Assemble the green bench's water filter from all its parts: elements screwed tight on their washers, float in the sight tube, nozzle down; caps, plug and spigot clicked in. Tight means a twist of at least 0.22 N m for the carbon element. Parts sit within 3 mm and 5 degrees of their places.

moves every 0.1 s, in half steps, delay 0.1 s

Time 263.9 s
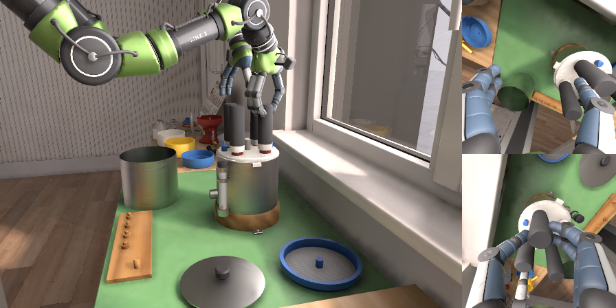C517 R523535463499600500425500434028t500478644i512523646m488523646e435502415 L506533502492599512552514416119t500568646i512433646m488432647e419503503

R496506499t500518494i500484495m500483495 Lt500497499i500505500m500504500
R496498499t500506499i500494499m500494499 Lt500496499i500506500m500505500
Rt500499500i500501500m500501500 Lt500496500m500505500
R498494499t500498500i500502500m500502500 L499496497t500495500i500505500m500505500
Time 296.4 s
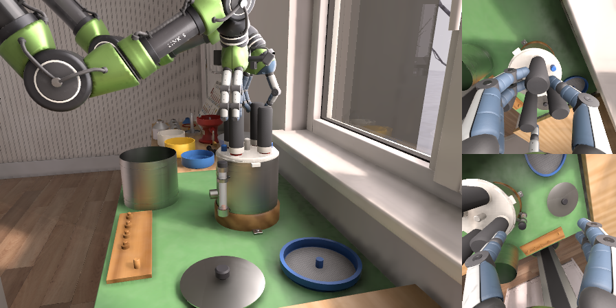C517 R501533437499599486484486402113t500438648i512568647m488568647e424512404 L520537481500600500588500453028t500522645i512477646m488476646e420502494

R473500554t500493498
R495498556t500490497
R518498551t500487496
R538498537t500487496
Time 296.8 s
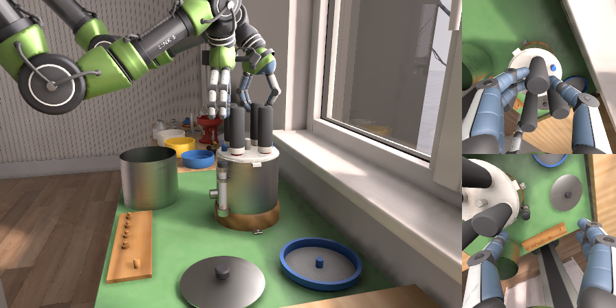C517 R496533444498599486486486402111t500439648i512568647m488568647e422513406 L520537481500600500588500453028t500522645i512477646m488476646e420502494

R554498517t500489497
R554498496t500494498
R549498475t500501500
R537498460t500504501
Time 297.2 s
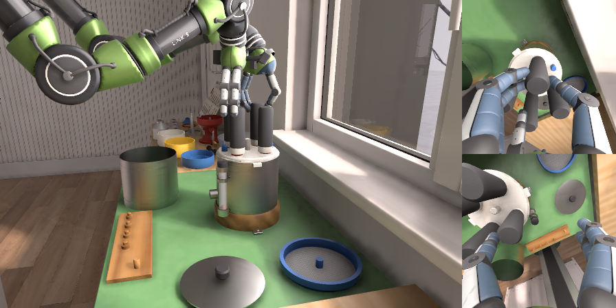C517 R503533448498599486486486402125t500426644i512568647m488568647e428509409 L520537481500600500588500453028t500522645i512477646m488476646e420502494

R521500452t500505502
R501500449t500506502
R478500454t500508503
R457500466t500509503
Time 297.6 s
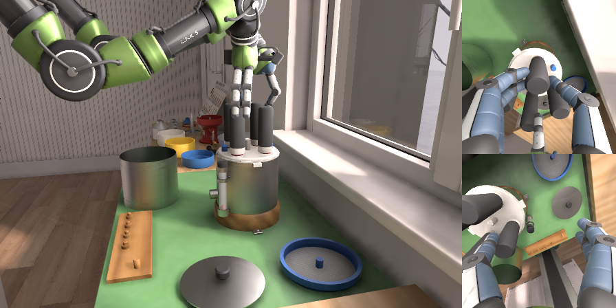C517 R508533440498599486485486402125t500426644i512568647m488568647e430508405 L520537480500600499588500453028t500522645i512477646m488476646e420502494

R442500484t500508503
R436500507
R439502529
R454500546t500497499
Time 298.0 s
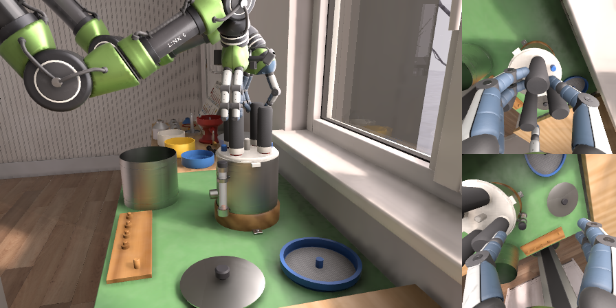C517 R502532437499599487484487402114t500437648i512568647m488568647e425512404 L520537480500600500588500453028t500522645i512477646m488476646e420502494

R472500556t500493498
R495500557t500490497
R518500551t500487496
R538498537t500487496
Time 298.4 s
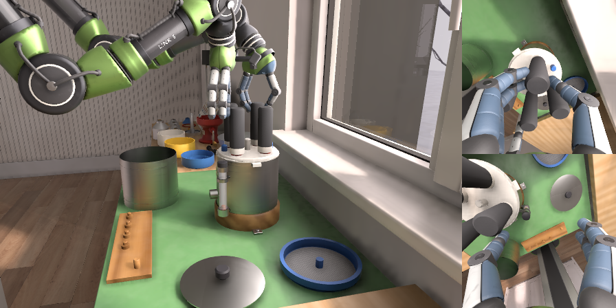C517 R496533445498599486486486402112t500438648i512568647m488568647e423512407 L520537481500600500588500453028t500522645i512477646m488476646e420502494

R554496517t500489496
R555498494t500493497
R551498475t500498499
R537498460t500503502
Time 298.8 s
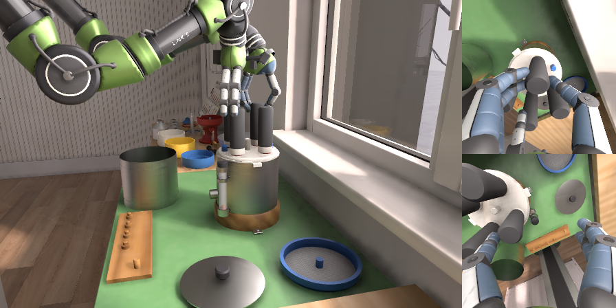C517 R503533448498599486486486402125t500426644i512568647m488568647e428509409 L520537481500600500588500453028t500522645i512477646m488476646e420502494

R521498452t500505502
R501500449t500506503
R478500454t500507503
R457500466t500508503
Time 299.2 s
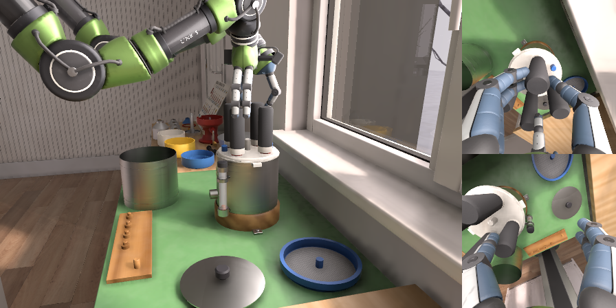C517 R508532441498599486485486402125t500426644i512568647m488568647e431508406 L520537481500600500588500453028t500522645i512477646m488476646e420502494

R440500483t500509502
R434500507t500506501
R436500531
R453500545t500498499
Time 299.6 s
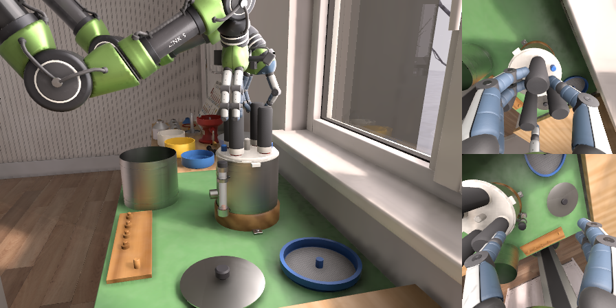C517 R502533437499599487484487402114t500437647i512568647m488568647e425512403 L520537480500600500588500453028t500522645i512477646m488476646e420502494

R472500556t500494499
R495500557t500491498
R518498551t500489497
R539498535t500489497
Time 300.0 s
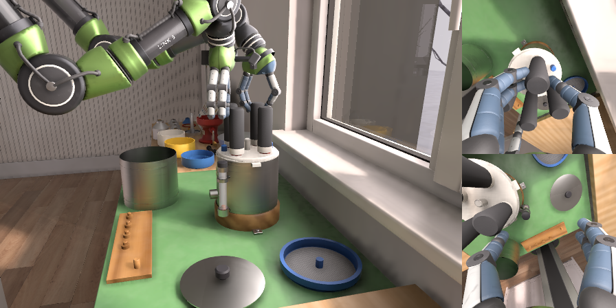C517 R496533444498599486486486402113t500438648i512568647m488568647e422513406 L520537481500600500588500453028t500522645i512477646m488476646e420502494

R554498515t500491497
R558498493t500495498
R554498474
R542498459t500501500
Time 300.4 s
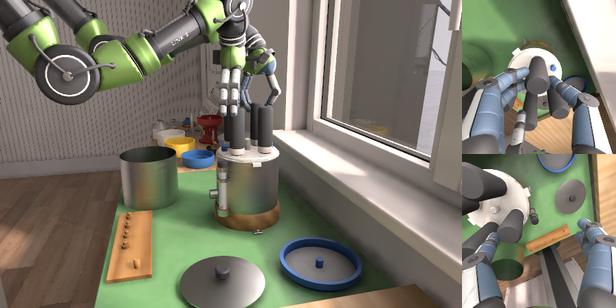C517 R503533448498599486486486402125t500426644i512568647m488568647e428509409 L520537481500600500588500453028t500522645i512477646m488476646e420502494

R524500449t500503501
R501500448t500504502
R478500454t500505502
R469498468t500505502
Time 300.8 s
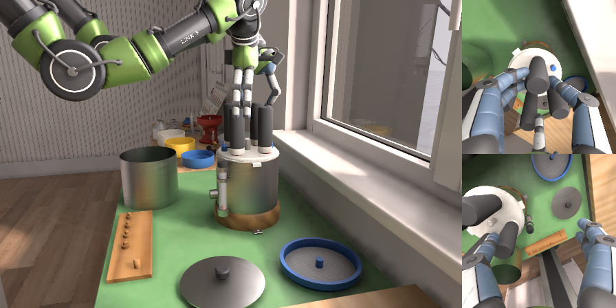C517 R509533441498599486485486402125t500426644i512568647m488568647e431508406 L520537481500600500588500453028t500522645i512477646m488476646e420502494

R472500482t500505502
Rt500504502
Rt500502501
hold
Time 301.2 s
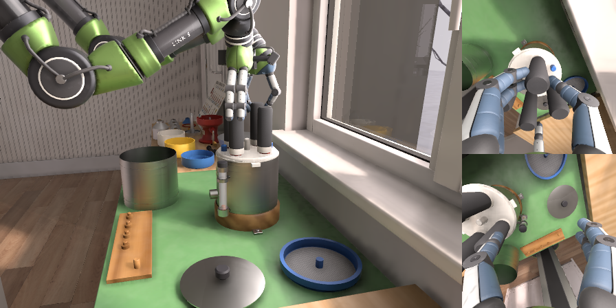C517 R505533436498599486485486402119t500432646i512568647m488568647e428510404 L520537481500600500588500453028t500522645i512477646m488476646e420502494

hold
R479498505t500499499
R458498511t500498499
R445498523
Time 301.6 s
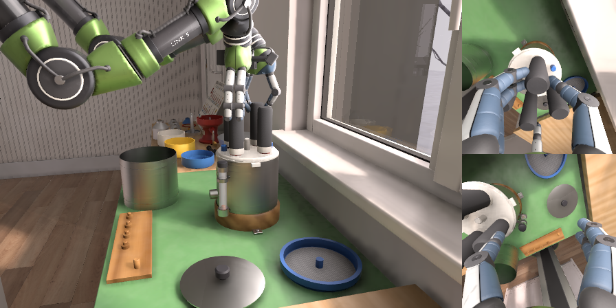C517 R504533437498599486485486402116t500435647i512568647m488568647e427510404 L520537481500600500588500453028t500522645i512477646m488476646e420502494

R446498538t500494498
R463500553
R481500559t500489497
R508498556t500487496
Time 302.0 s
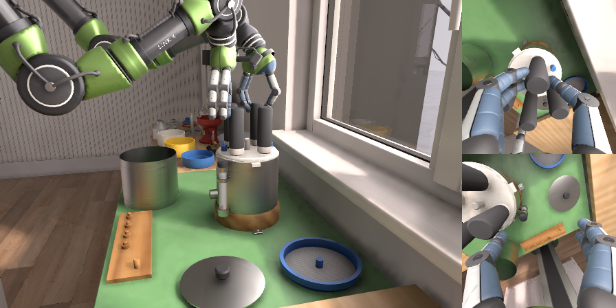C517 R496533443498599486486486402115t500435647i512568647m488568647e422513405 L520537481500600500588500453028t500522645i512477646m488476646e420502494

R529498544t500489497
R547498523t500493498
R556498503t500501500
R555498481t500505502
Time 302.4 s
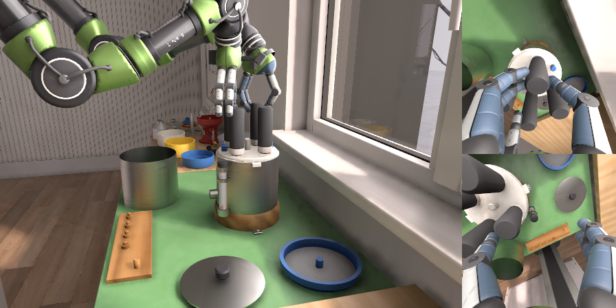C517 R501533448498599486486486402126t500425644i512568647m488568647e425511408 L520537481500600500588500453028t500522645i512477646m488476646e420502494

R548498466
R531500454t500505502
R512500447t500506502
R490500450t500506501
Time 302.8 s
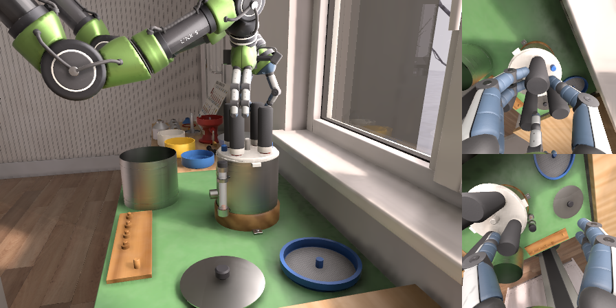C517 R508533443498599486485486402124t500427645i512568647m488568647e431507407 L520537481500600500588500453028t500522645i512477646m488476646e420502494

R470498458t500506501
R457500466
R452500473
R464500481
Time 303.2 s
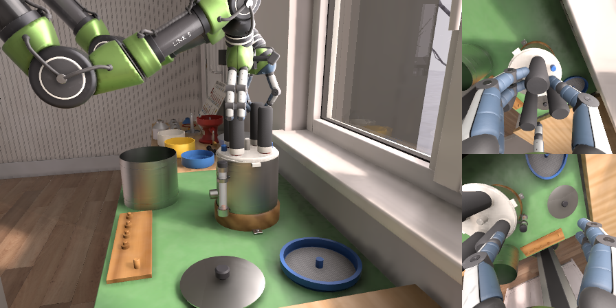C517 R504533436498599487485486402117t500434646i512568647m488568647e428510404 L520537481500600500588500453028t500522645i512477646m488476646e420502494

Rt500498500
Rt500497500
hold
hold
hold
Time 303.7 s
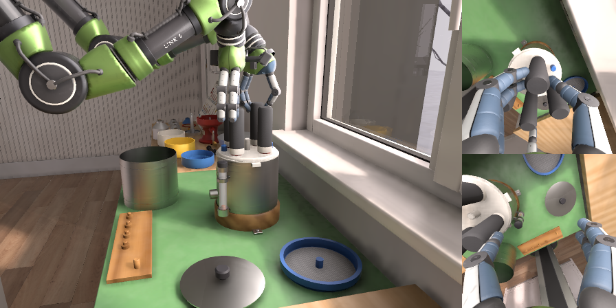C517 R501533434498599486486486402120t500431646i512568647m488568647e425512402 L520537481500600500588500453028t500522645i512477646m488476646e420502494

R498476499t500507500i500492500m500492500 L496506501500524500500
R503456499503494499500t500511500i500488500m500489500 L496502501500550500500
R514452496510476495500t500510500i500489500m500489500 L496502501500570500500
R526468492518456490500t500510499i500489499m500490499 L496500501500576500500
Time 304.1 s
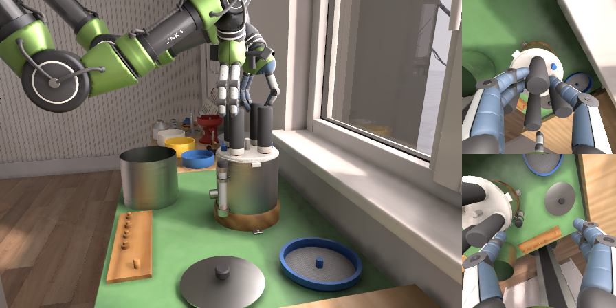C517 R502529434499599487487487402103t500439646i512559647m488559647e426512403 L520537480500600500580500441028t500522645i512477646m488476646e421502494

R533484490524444487500t500510500i500488500m500489500 L496500501500572500500
R536494489526442486500t500510500i500488500m500489500 L496500501500564500500
R530498492521450488500t500511500i500487500m500488500 L496500501500546500500
R524498493516464491500t500511500i500489500m500488500
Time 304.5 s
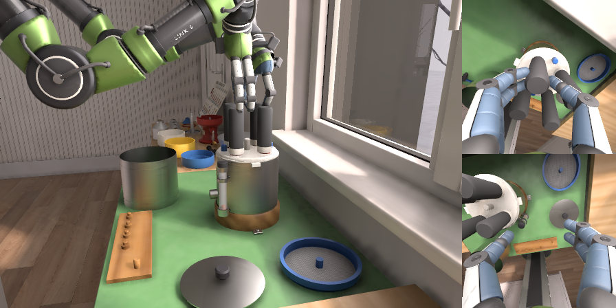C517 R508526433508600502519500402074t500453646i512543647m488545647e430509399 L520537480500600500552500414028t500522645i512477646m488476646e425498497

R512498496510478495500t500510500i500495500m500495500
Rt500504500i500496500m500495500
Ri500499500m500499500
Rt500505499i500495500m500495500
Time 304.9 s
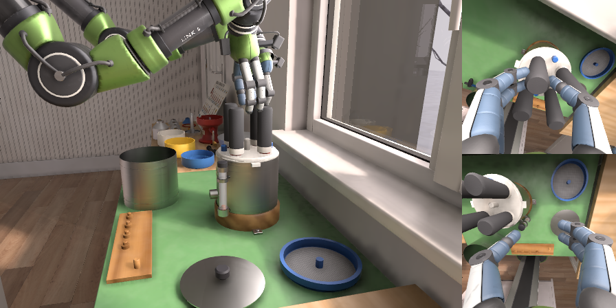C517 R510526432510599507528504404060t500461646i512537647m488538647e432508398 L520537480500600500549500413028t500522645i512477646m488477646e425497497

Rt500502500i500498500m500498500
Rt500506499i500496499m500496499
Rt500499500i500501500m500499500
Rt500499500i500501500
Rm500501500
hold
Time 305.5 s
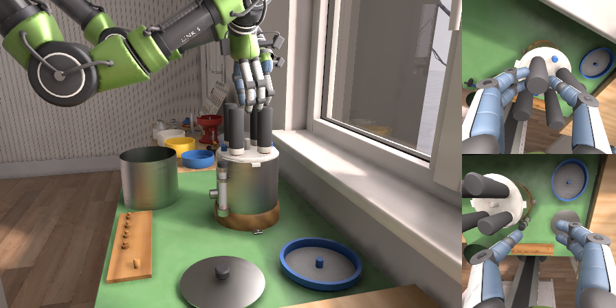C517 R510526432510599507528504404054t500464645i512535646m488535647e432508398 L520537480500600500549500413028t500522645i512477646m488477646e425497497

hold
Lt500487496i500510497m500511497
Lt500499500i500501500m500501500
Lt500501500i500499500m500499500
Lt500502500i500497500m500497500
Lt500503500i500496500m500496500
Lt500508500i500492500m500492500
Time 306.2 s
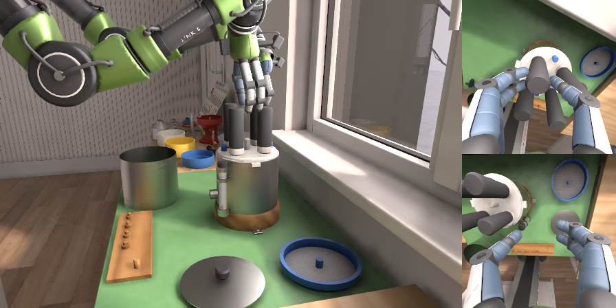C517 R510526432510599507528504404055t500463646i512535646m488535646e432508398 L519537480500600500547500412034t500525646i512475646m488474646e426497497

L498500499t500513499i500491500m500490500
R496498501 Lt500510499m500493500
L498498499500500500500t500505500
hold
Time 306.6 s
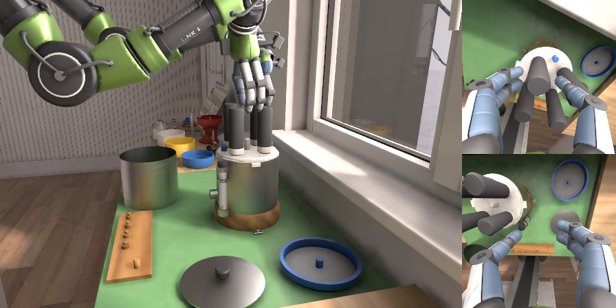C517 R510526433510599507528504404055t500463646i512535646m488535646e432508398 L519537480500600500547500412054t500537645i512466646m488465646e426497497

Li500499501
Lt500499500
L497486501
L496462501
L488446498500490500500
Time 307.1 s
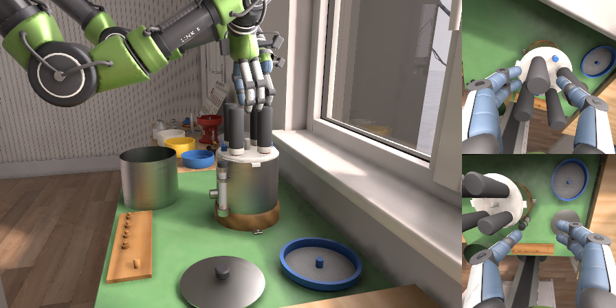C517 R510526433510599507528504404055t500463646i512535646m488535646e432508398 L519536480500600500547500412055t500537645i512465647m488465646e426497497

L472446495500474500500
L452460492500452500500
L436478488502434501500
L426490487500426500500
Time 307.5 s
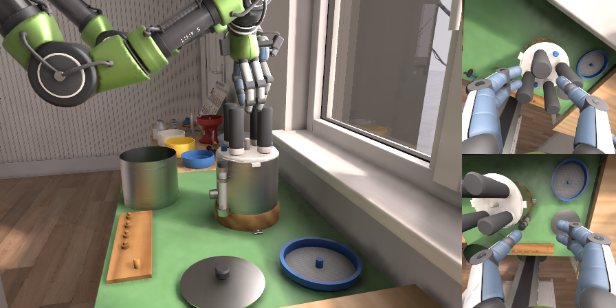C517 R510526433510599507528504404055t500463646i512535646m488535646e432508398 L514529479500600500564500423055t500537645i512465647m488465646e421502495

L427498485500424500500
L434500488500434500500
L448500490502446501500
L466500494502464501500
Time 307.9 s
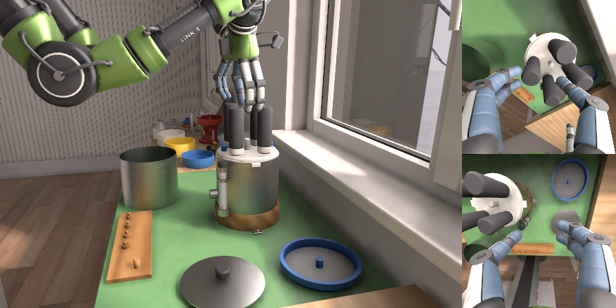C517 R509526432510599507528504404055t500463646i512535646m488535646e432508398 L503528477500600500588500453055t500537645i512465647m488465646e410510493

hold
hold
L496498501500498500500
hold
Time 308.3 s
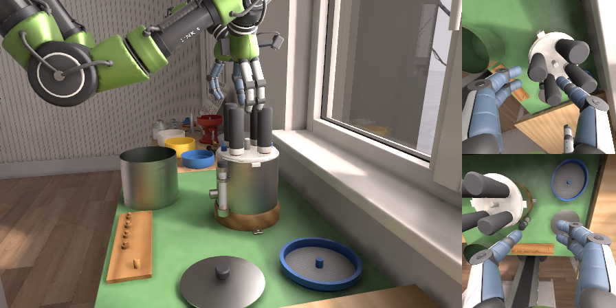C517 R510526432510599507528504404055t500463646i512535646m488535646e432508398 L501529477499600500592501461055t500537645i512465647m488465646e408511492

hold
L497516501t500496500i500505499m500504500
L497532501t500495500m500505500
L497544501t500495500i500505500
L495544502499500497500t500495500i500504500m500505500
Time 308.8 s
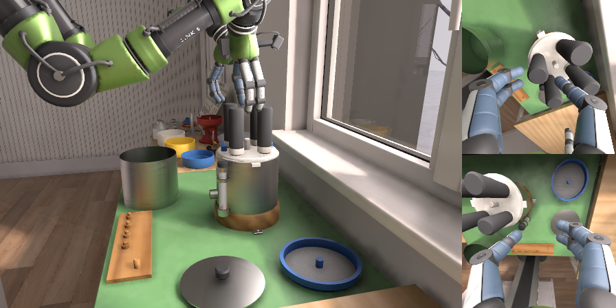C517 R510526432510599507528504404055t500463646i512535646m488535646e432508398 L501531477499600500592501461048t500533645i512469646m488468646e407511492

L497530501t500495500i500504500m500505500
Lt500495500i500505500
L497504501t500495500i500505500m500504500
Lt500495500i500504500m500504500
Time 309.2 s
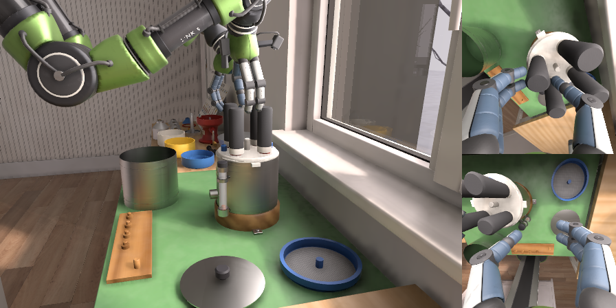C517 R510526433510599507528504404055t500463646i512535646m488535646e432508398 L501536477500600500592500461037t500527645i512473646m488473646e405513492

Lt500496500i500504500m500504500
Lt500501500i500500501m500504500
Lt500495498i500504499m500503499
Lt500484495i500512497m500511497
Lt500480493i500515495m500513496
L498498499500504500500i500513496m500513496
L498502499500524500500i500514496m500514496
L496504501500548500500
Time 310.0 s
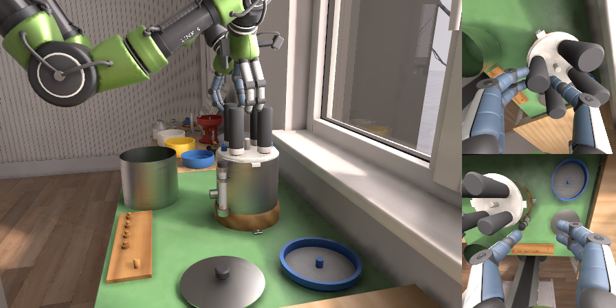C517 R510526432510599507528504404055t500463646i512535646m488535646e432508398 L501536477500600500591500460029t500523645i512477646m488477646e405513493

L496504501500568500500t500481493i500516495m500515495
L496506499500576500500t500478492i500518494m500517495
L496504499500572500500t500476490i500519493m500518494
L496504501500564500500t500475489i500520492m500519493
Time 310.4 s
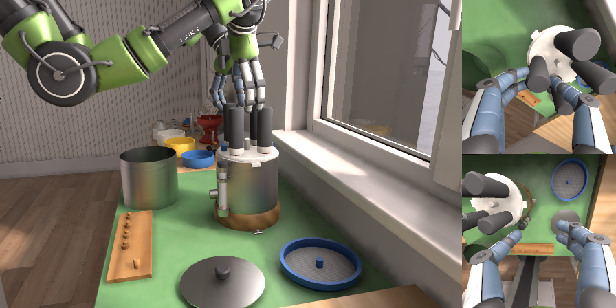C517 R509526432510599507528504404055t500463646i512535646m488535646e432508398 L501537477500600500572500431029t500523645i512477646m488477646e408511494

L496504501500544500500
Li500520493
hold
hold
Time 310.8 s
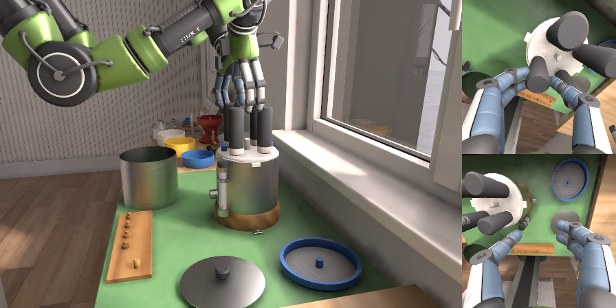C517 R510526432510599507528504404055t500463646i512535646m488535646e432508398 L501537477501600500556500417028t500522644i512477646m488477646e409510495

hold
Lt500481493i500516495m500515496
Lt500494498i500505499m500505499
Lt500501500i500499500m500499500
Lt500502500i500498500m500498500
Lt500503500i500497500m500497500
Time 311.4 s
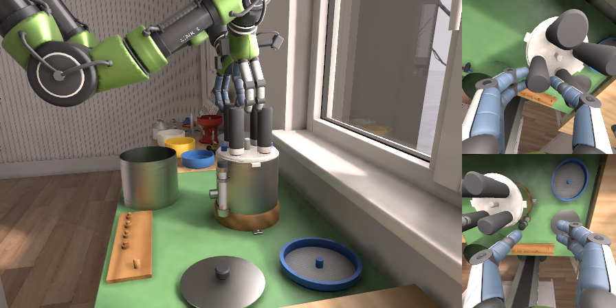C517 R509526432510599507528504404055t500463646i512535646m488535646e432508398 L501537477500600500555500416032t500524644i512475646m488476646e409510495

Lt500503500i500496500m500496500
Lt500511500i500490500m500490500
L498498499t500510500
Lt500507501
